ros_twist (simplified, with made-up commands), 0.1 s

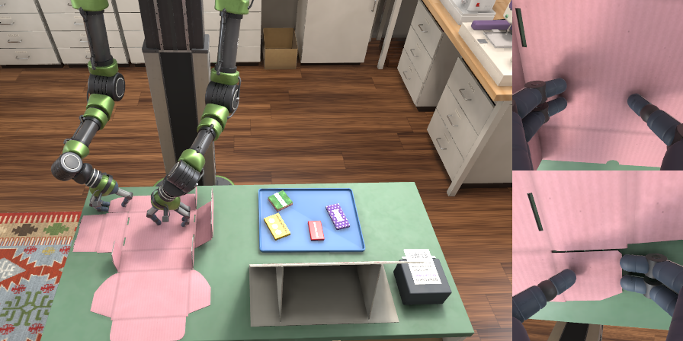R 440 -166 853, 0 13 -99, 1 -99 -13, 43, tips 0 -30 129, 12 30 130, -12 30 130. L 518 33 866, 1 1 -100, 1 -100 -1, 66, tips 0 42 142, 12 -41 142, -12 -41 143. Base. Camera 1308 271 1971, -68 4 -74, 4 100 1

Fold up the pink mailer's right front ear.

right_twist: {linear: {x: 0.004, y: 0.007, z: 0.025}, angular: {x: 0.00, y: 0.00, z: 0.00}}
right_gripper: {position: 0.043}
right_thumb: {thumb_x: 0.000, thumb_y: 0.000, thumb_z: 0.000}
right_index: {index_x: 0.000, index_y: -0.001, index_z: 0.010}
right_middle: {middle_x: 0.000, middle_y: 0.000, middle_z: 0.000}
left_twist: {linear: {x: 0.000, y: 0.000, z: 0.000}, angular: {x: 0.00, y: 0.00, z: 0.00}}
left_gripper: {position: 0.081}
left_thumb: {thumb_x: 0.000, thumb_y: 0.000, thumb_z: 0.000}
left_index: {index_x: 0.000, index_y: 0.000, index_z: 0.000}
left_middle: {middle_x: 0.000, middle_y: 0.011, middle_z: -0.005}
cmd_vel: {linear: {x: 0.000, y: 0.000}, angular: {z: 0.00}}
